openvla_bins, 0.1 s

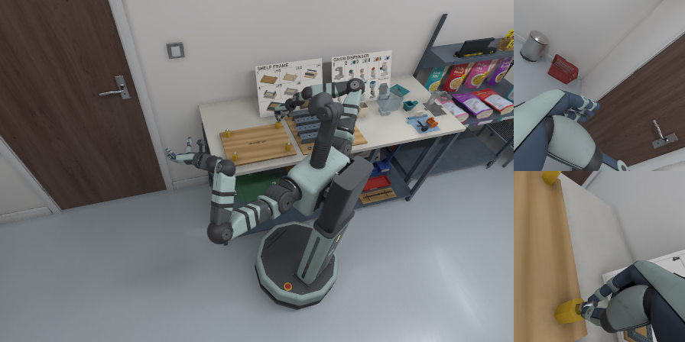R 125 -298 1775, -4 64 77, -83 -45 33, 0, tips 13 31 104, 13 48 106, 6 37 57, -8 35 51. L -311 -103 1236, -40 -69 61, 87 -49 1, 81, tips 13 10 103, 18 -89 104, 3 -89 105, -11 -90 102. Base. Camera 2081, 4 -64 -77

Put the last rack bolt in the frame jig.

128 131 131 128 128 128 0 128 128 128 128 128 128 128 128 128 128 128 128 128 128 128 128 128 128 255 128 128 128 128 128 128 128 128 128 128 128 128 128 128 128
